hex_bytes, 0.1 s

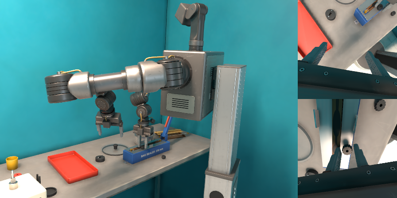R -15 568 1438, 0 100 0, 90 0 -43, 32. L -171 426 1224, 5 90 43, 99 0 -13, 97. Base. Camera 656, 1 20 98, 100 -4 0

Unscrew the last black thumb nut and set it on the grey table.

7FE8068018067FDAD2B648008008008008008001E4800800800
